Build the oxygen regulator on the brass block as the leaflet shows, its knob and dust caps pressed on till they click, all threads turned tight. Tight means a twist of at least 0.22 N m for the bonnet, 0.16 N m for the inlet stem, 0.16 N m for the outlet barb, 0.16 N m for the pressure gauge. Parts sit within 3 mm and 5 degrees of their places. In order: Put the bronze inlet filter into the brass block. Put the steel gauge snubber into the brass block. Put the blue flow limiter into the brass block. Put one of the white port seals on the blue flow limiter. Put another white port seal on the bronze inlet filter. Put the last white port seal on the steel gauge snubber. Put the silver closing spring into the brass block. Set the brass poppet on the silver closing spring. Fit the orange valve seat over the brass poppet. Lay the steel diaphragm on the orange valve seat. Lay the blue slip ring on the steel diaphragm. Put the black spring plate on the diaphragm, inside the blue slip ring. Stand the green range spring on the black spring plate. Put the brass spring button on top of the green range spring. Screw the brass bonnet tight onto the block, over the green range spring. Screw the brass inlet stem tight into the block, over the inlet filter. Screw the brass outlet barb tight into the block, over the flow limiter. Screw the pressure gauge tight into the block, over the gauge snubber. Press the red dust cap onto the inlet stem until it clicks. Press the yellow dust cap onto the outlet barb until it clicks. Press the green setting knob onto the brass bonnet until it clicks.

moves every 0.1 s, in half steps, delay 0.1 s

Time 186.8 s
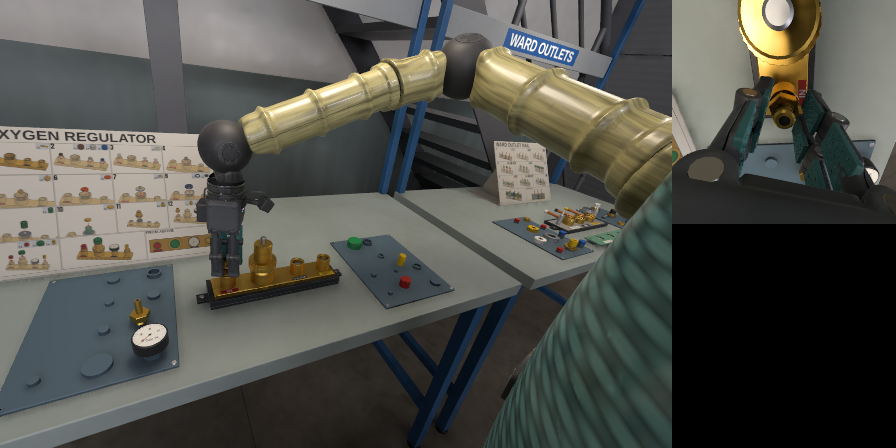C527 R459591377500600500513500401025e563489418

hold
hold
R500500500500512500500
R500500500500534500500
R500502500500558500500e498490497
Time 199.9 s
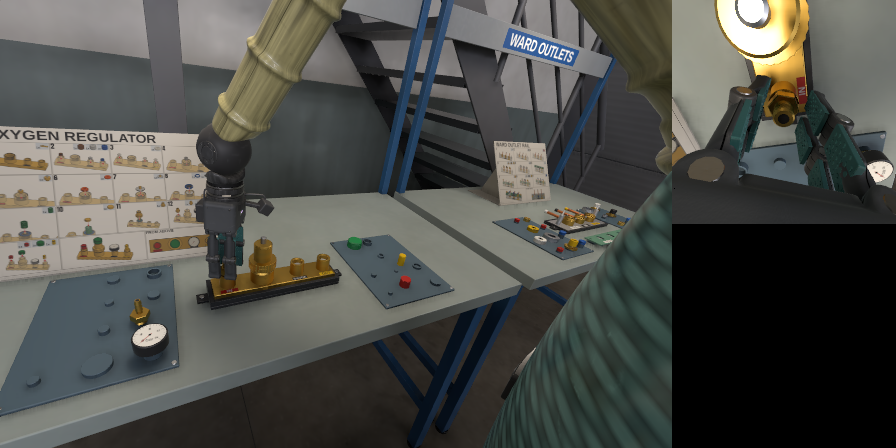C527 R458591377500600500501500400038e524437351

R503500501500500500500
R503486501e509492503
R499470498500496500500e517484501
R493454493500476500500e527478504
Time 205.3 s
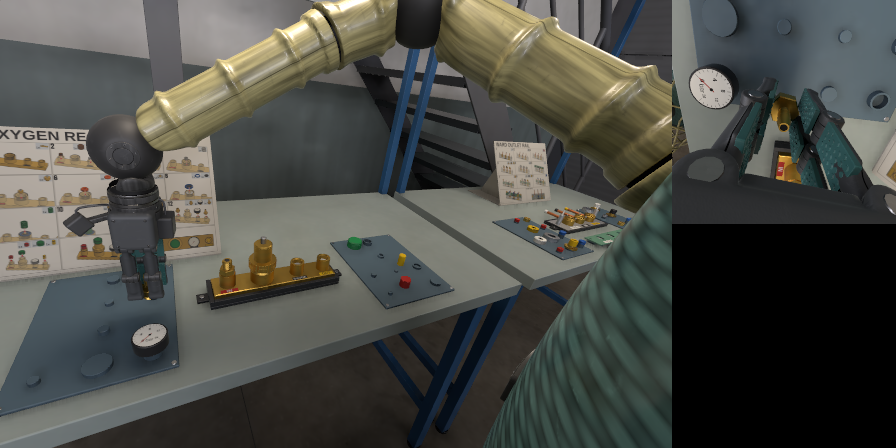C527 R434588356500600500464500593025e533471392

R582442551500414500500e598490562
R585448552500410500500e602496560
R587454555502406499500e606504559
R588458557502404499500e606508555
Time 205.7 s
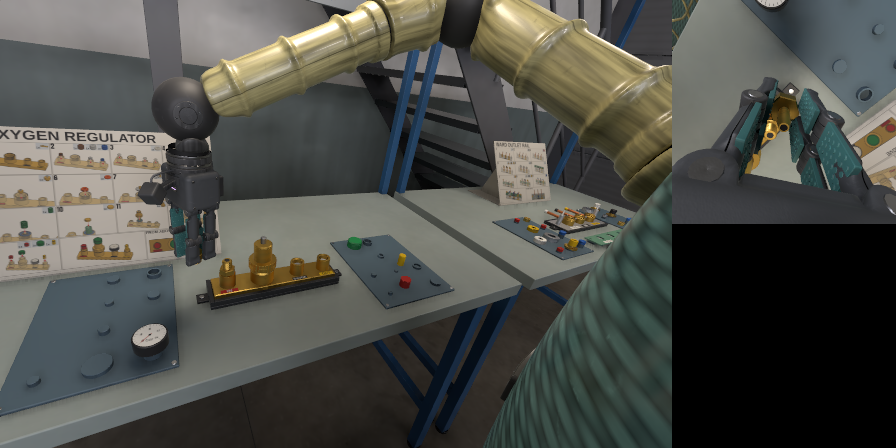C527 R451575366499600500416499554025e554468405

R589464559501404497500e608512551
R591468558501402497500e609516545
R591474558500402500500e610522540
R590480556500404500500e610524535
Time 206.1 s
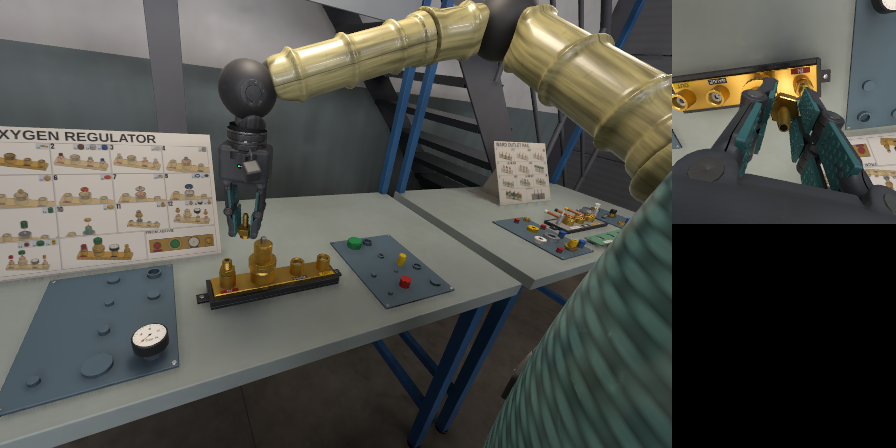C527 R470567378500600500401500486025e578470416

R590484556502406499500e605526529
R587490555502406499500e605530524
R587498555502406499500e604534520
R587516555501406497500e600540518
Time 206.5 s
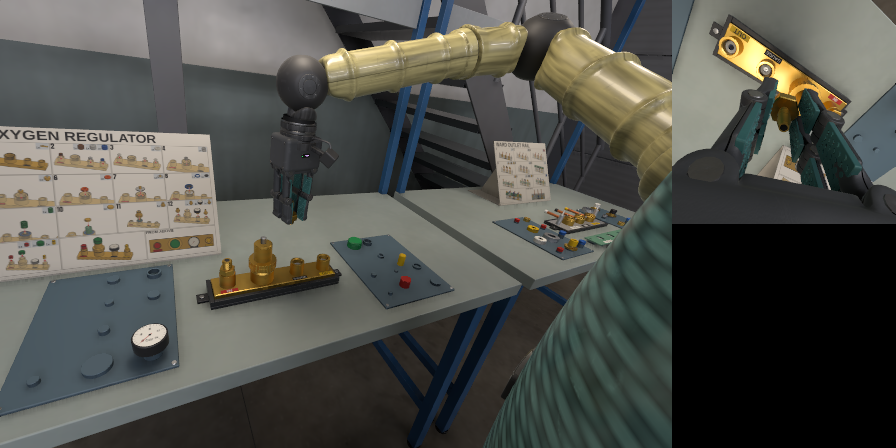C527 R489563390499600500434500425025e601476423

R583534553502410499500e594548515
R561556539500434500500
R532574520500464500500
R511576505501486497500e497536509
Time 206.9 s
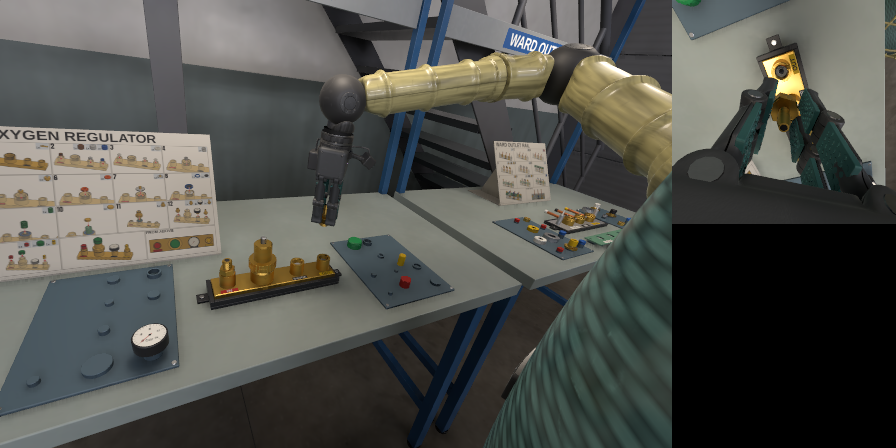C527 R506570401499600500489500401025e621485426

R500564500e491528508
R500546500e492522506
R502530499
R501518497
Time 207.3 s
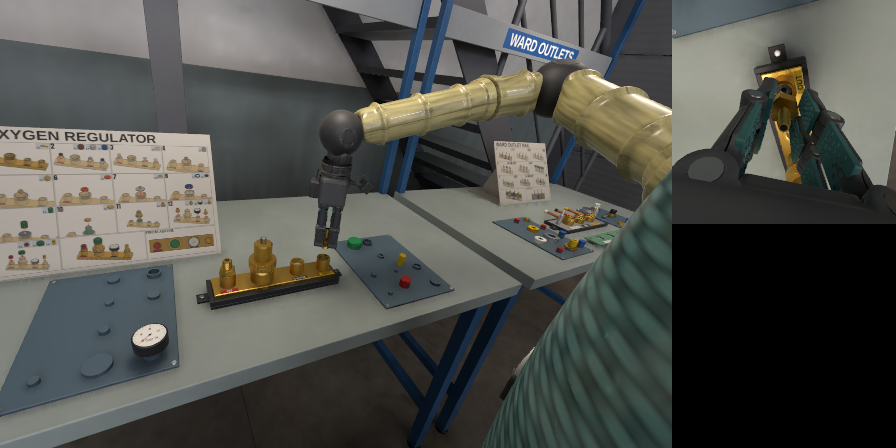C527 R507584402501600500496500400025e619491428

R499510498
hold
hold
hold
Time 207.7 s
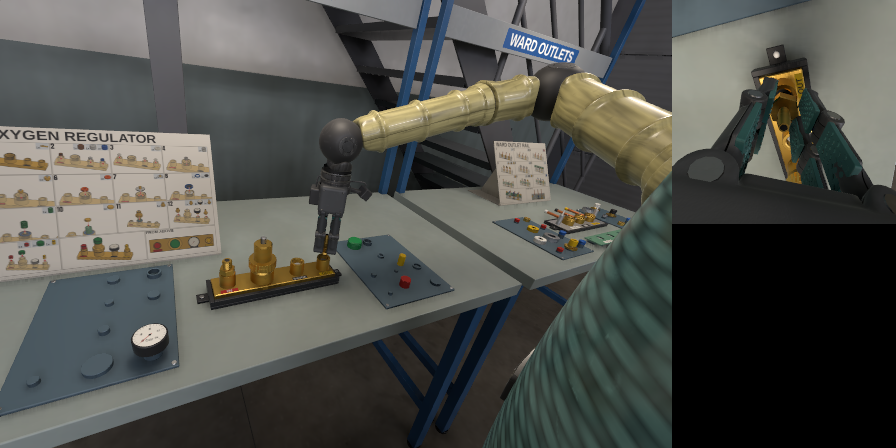C527 R507587402500600500496500400025e619493428

R498510501
R498520501
R500524500
R499520498501502502500
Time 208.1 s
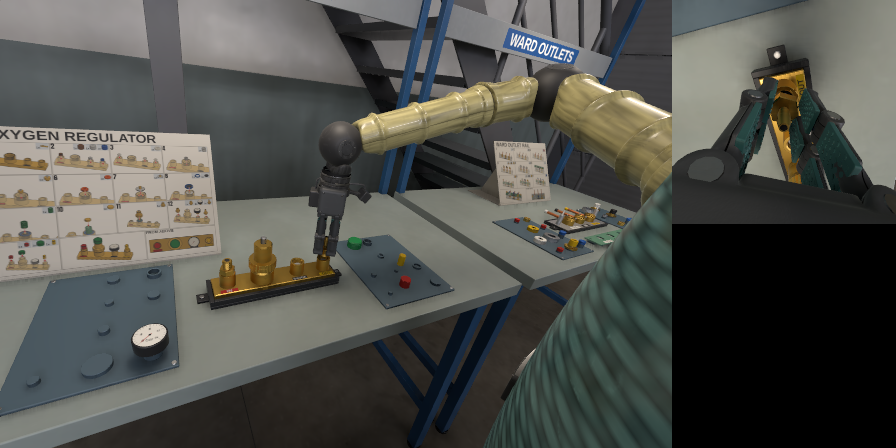C527 R507589402501600500496500400025e618493428

R499510498501522502500e501508502
R500504500500548500500e501506502
R500504500498574501500
R500504500498592501500e496494498
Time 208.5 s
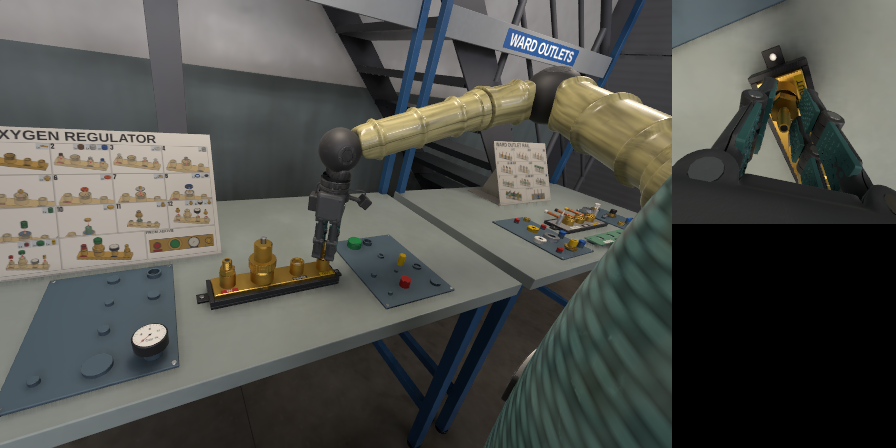C527 R507591402500600500479500402025e618495428

R500504500499602498500e497496499
R500504500497604499500
R500504500497604499500e497498499
R500502500499604498500
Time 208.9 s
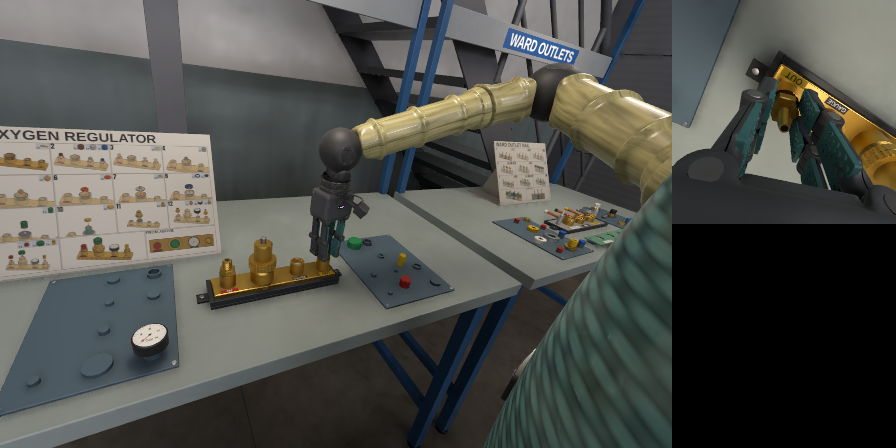C527 R507591402500600500420500440025e618493428

R500502500499604498500e497496499
R500502500499604498500
R500502500500602500500e497496499
R500502500499602498500
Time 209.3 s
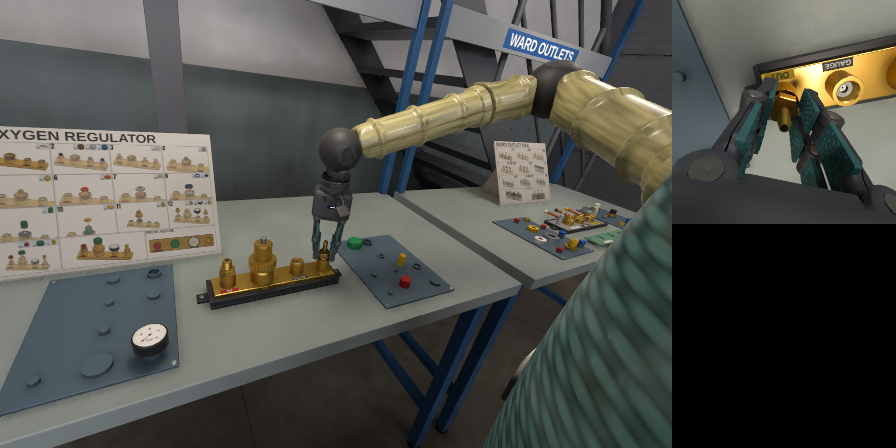C527 R507591402500600500401500512025e617491428

R500502500497604499500e499492498
R500502500499604498500e497498499
R500500500499604498500
R500500500499604498500e496490498
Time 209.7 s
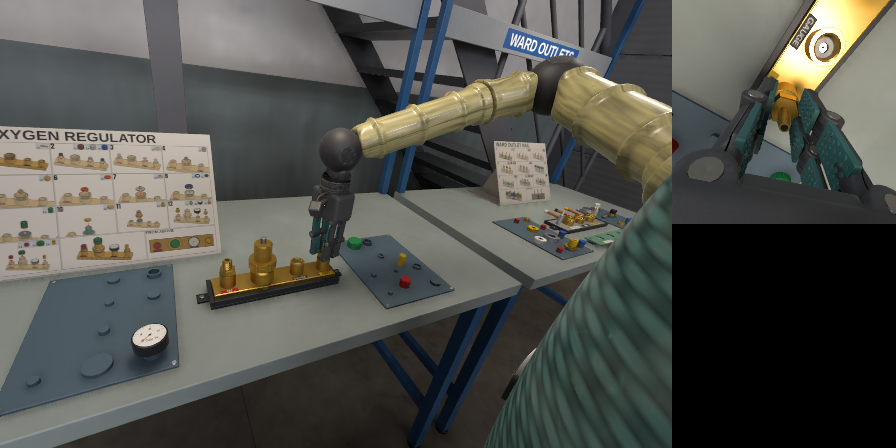C527 R507592402500600500436500577025e617490427

R500500500499604498500
R500500500497604499500e496492498
R500500500497602499500e496492498
R500500500497602499500e496494498
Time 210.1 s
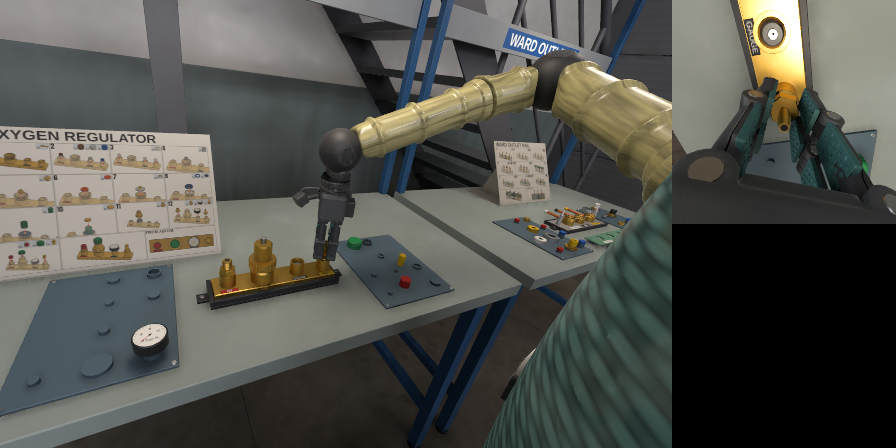C527 R507592402500600501508499600025e616487427

R500500500497602499500e496494498
R500498500497602499500e496492498
R500498500498602501500e498490497
R499498498500604500500e498488497
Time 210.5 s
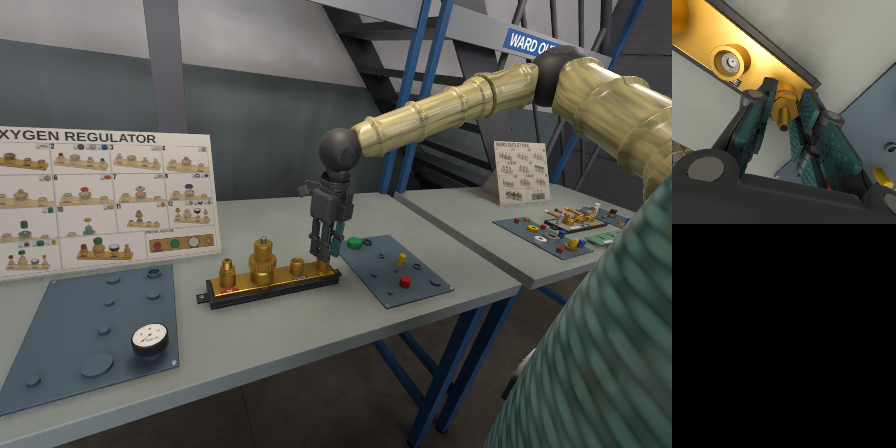C527 R507592402500600500574500567025e615486426

R499498498498604501500
R499498498498602501500e498488497
R500498500499602498500
R500496500497602499500e495488496
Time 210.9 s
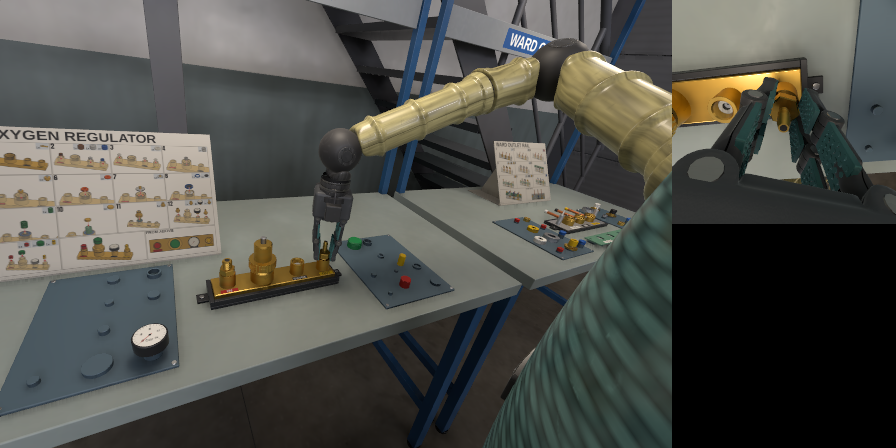C527 R507592402500600500600500497025e614483425

R499496498499602498500e499492498
R499496498499602498500
R499496498500586500500
R499496498500554500500e498490497
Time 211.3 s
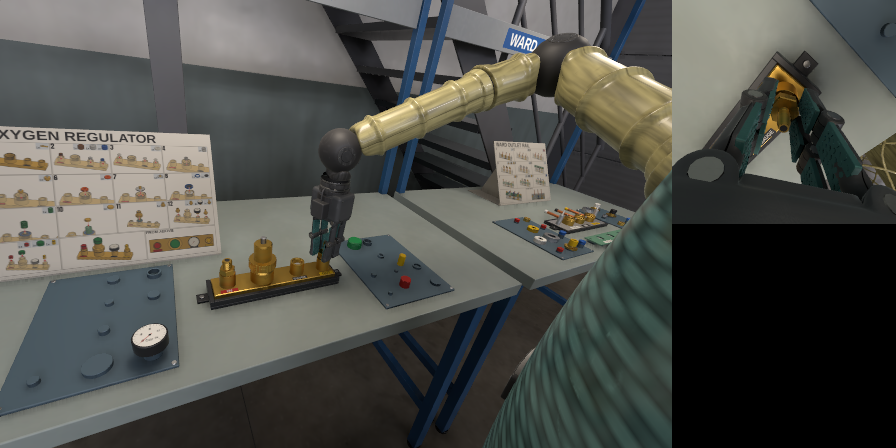C527 R507592402500600500571500429025e613480425

R499496498500528500500
R499496498500516500500
R499496498499514498500
R496498491497514499500e463442477
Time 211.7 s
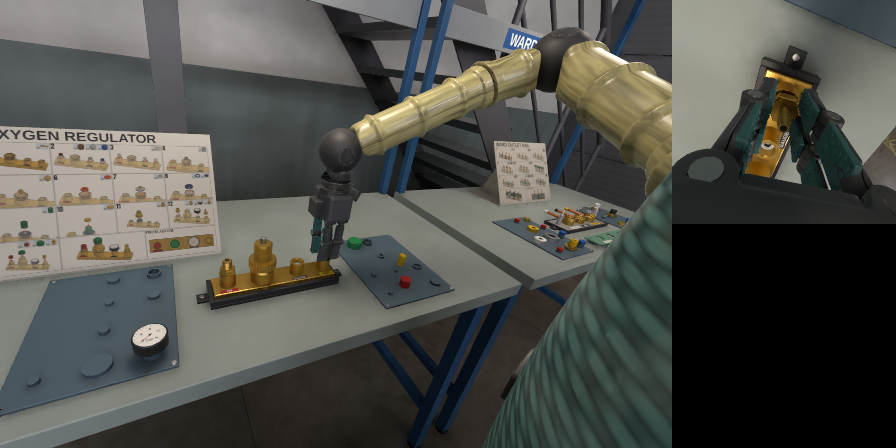C527 R507592402500600500548500412025e612478424

R497498492497516499500e429378446
R498498494499516498500e416364431
R498498494501518497500e422388432
R499498496502518499500e426412436
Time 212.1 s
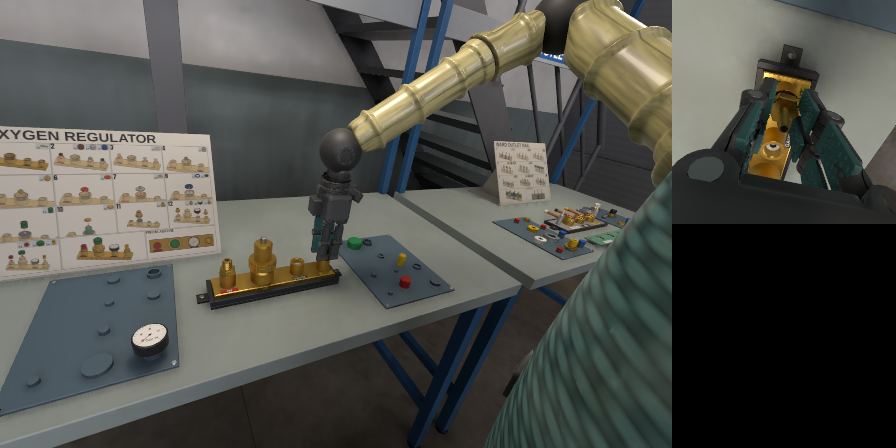C527 R508592402500600499537500407025e601459415

R499498496500516500500e435430442
R499498498500516500500e443442447
R498498497500516500500e448452450
R499498498500516500500e449458452
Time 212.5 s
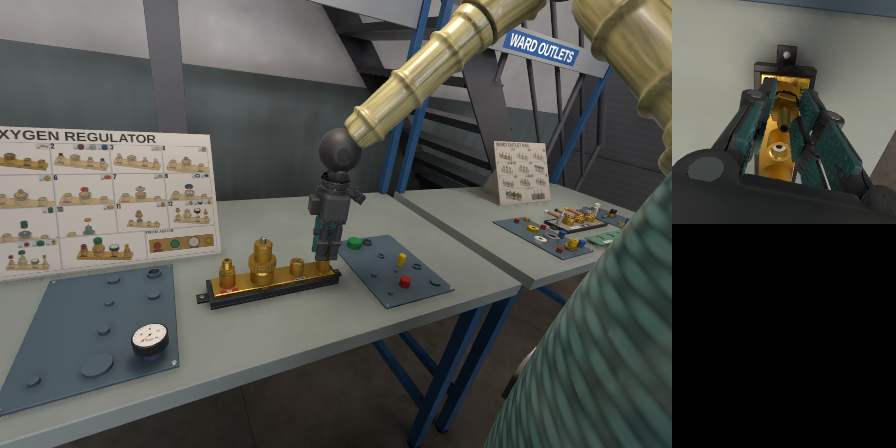C527 R508591402500600500525500403025e587444403

R499498496499528498500e430450434
R499498496501542497500e410444415
R498498497501536497500e428460430
hold
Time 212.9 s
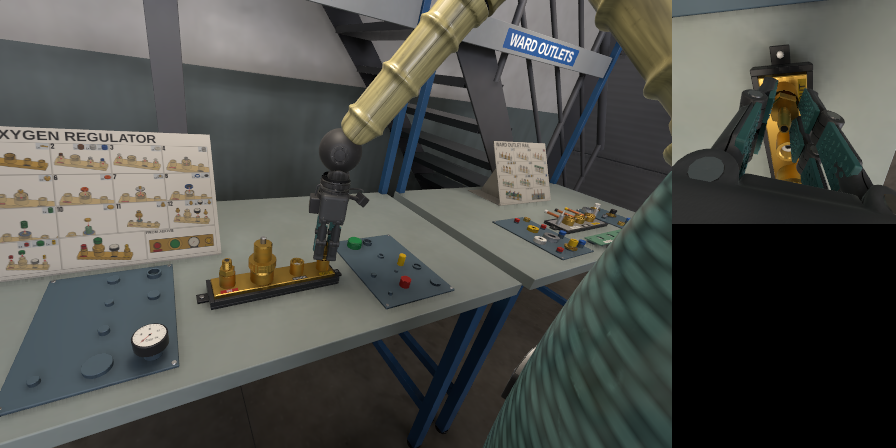C527 R507591402499600500504500400025e573434390

R499498498500504500500
hold
R499498498500500500513
hold
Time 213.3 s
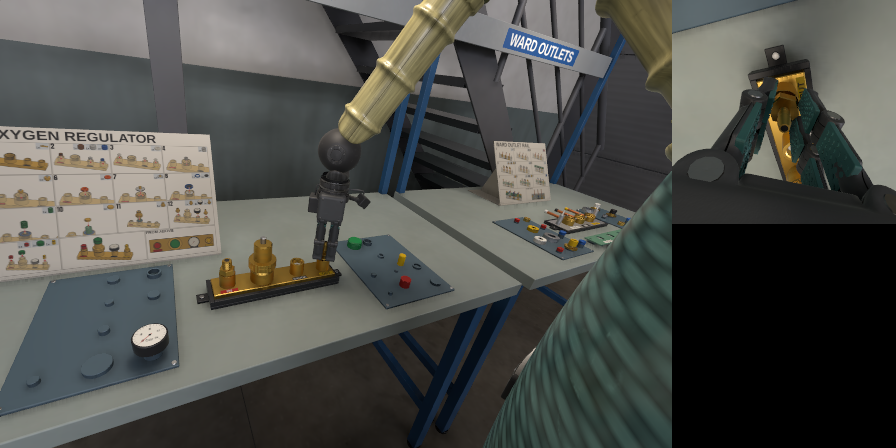C527 R507591402500600500496500400025e568431386

hold
hold
hold
R502500499500486500500e496498498
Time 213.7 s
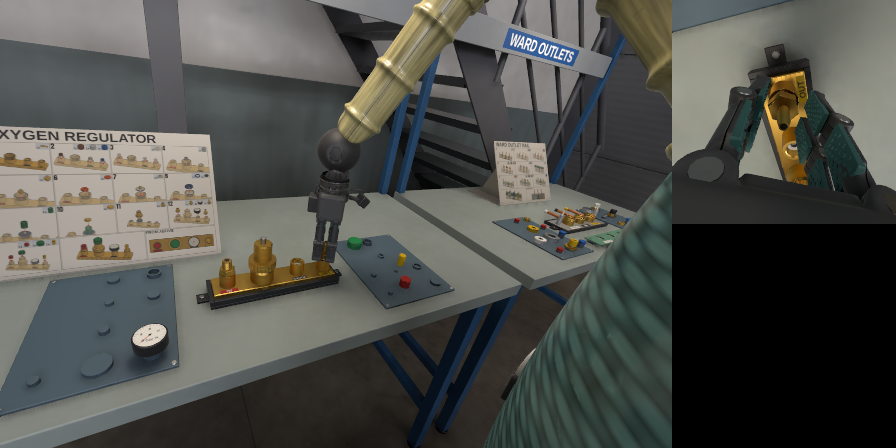C527 R507591402500600500496500400038e568431386

R502502499500462500500e494498494
R501502502501436502500e500500500
R501500502501416502500
R500498500500404500500e546522544
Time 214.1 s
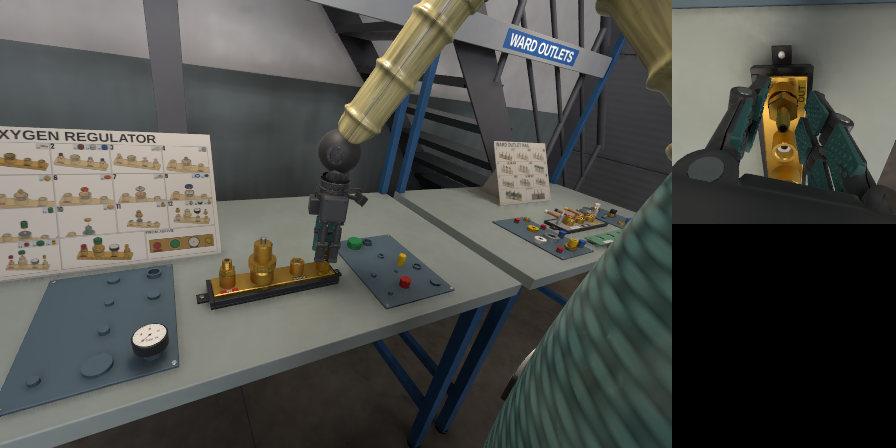C527 R508591402500600500522500403038e568431385

R500500500500396500500e556534556
R500500500501390502500e560538558
R500500500501388502500e561542556
R499500498501388502500e557546553
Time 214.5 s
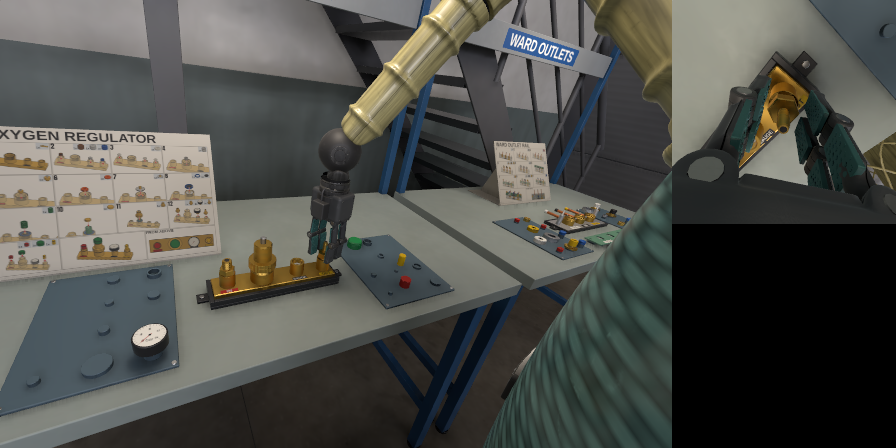C527 R508591402500600500584500445038e579437396

R500500500500388500500e555548550
R500500500500388500500e550546546
R500500500501390502500e544546541
R499500498501390502500
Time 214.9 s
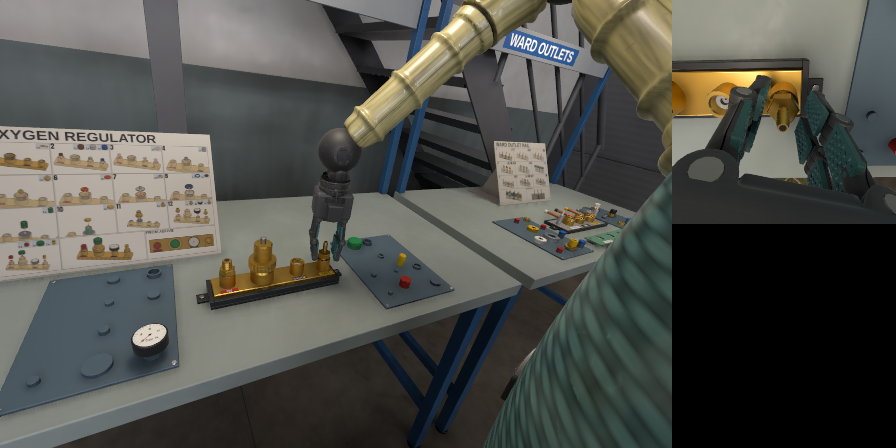C527 R508591402500600500597500525038e591447407

R499500498501390502500e535542532
R500500500500392500500e534544530
R500500500500394500500
R500500500501394502500e526536521
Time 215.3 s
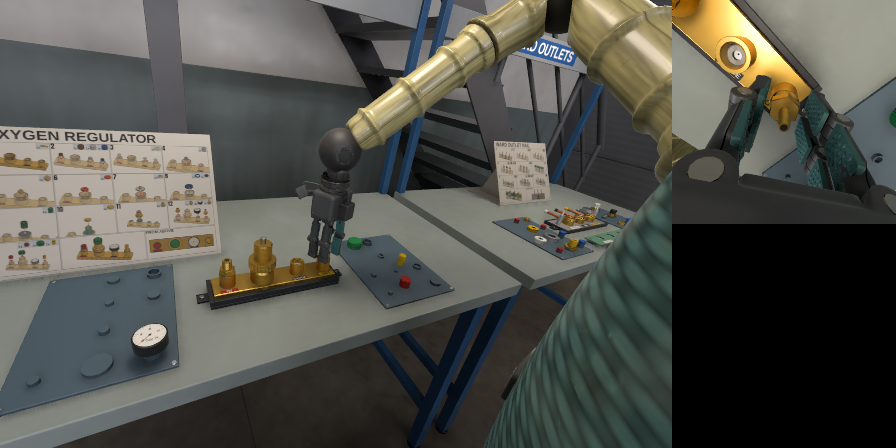C527 R508591402500600500548500588038e599456414

R499498498501392502500
R501500497501392502500e522534519
R499500498501394502500e521532517
R500502500501394502500
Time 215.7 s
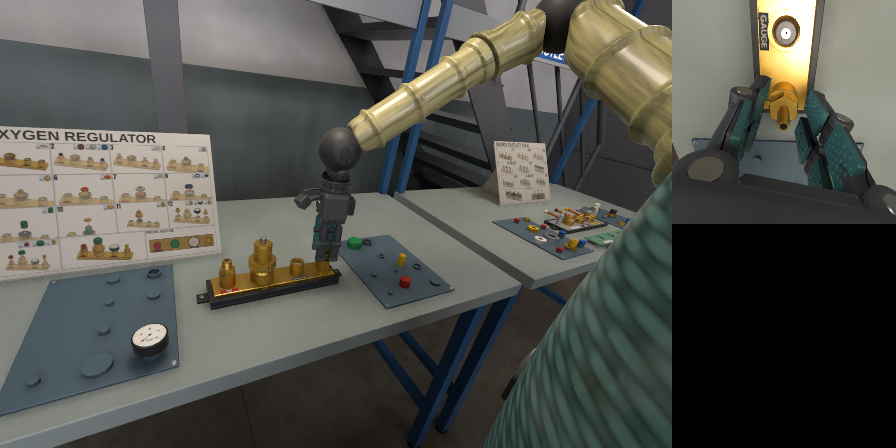C527 R508591402500600500470500595038e604463418

R500500500503392501500e516528513
R499498498500394500500
R500500500500394500500e515526512
R500500500501394502500
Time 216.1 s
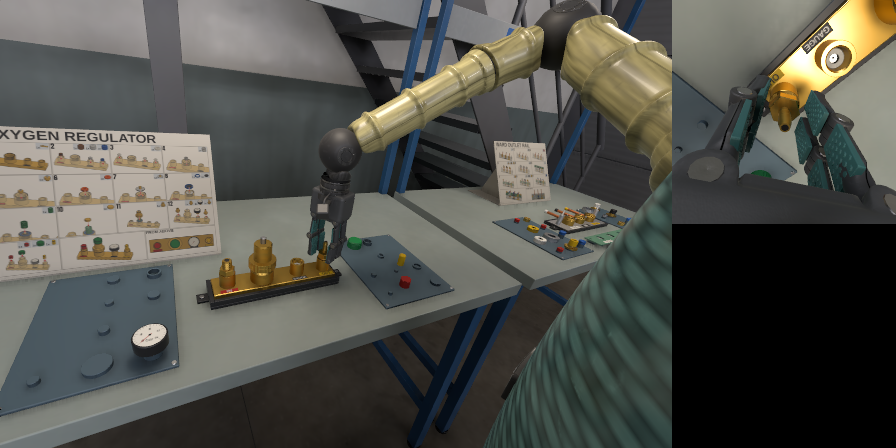C527 R508591402500600500411500546038e607469421

R501502497501394502500e511526509
R499498498501396502500
R500500500501398502500e510522508
R500500500502398499500e508524509
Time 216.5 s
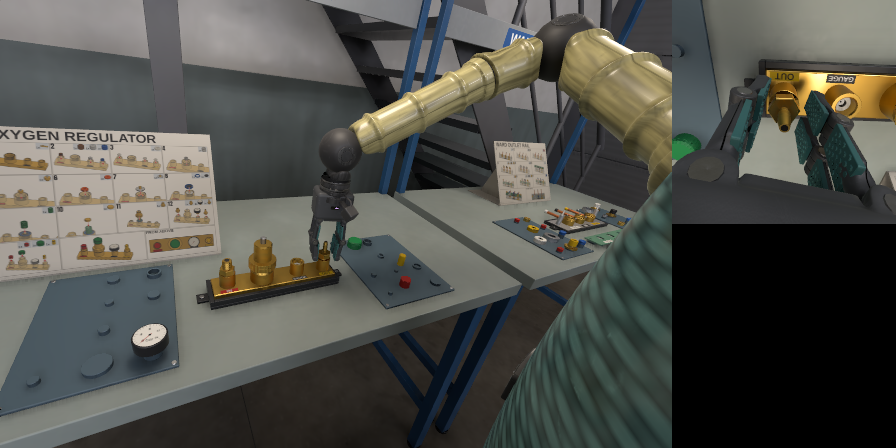C527 R508592402500600500405500469038e610474423

R500500500502398499500
R498500501501398502500e508514504
R499500498501402502500e509518506
R501500497500418500500
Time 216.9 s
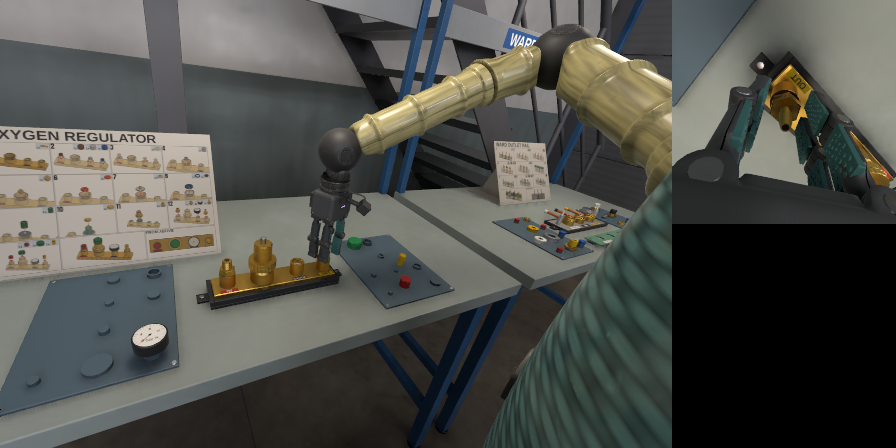C527 R507592402500600500452500412038e612478424

R500500500500440500500
R500500500500468500500
R499498498
R499498498
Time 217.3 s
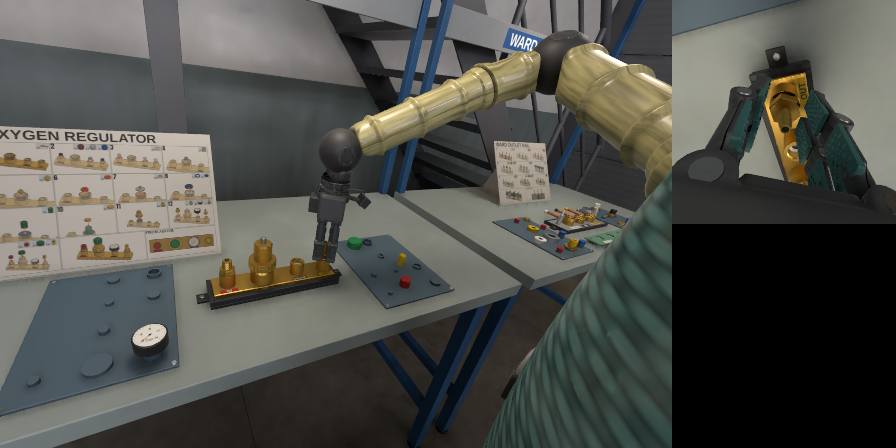C527 R508592402500600500496500400038e613480425

hold
R500500500500502500476
hold
R499500498500500500500
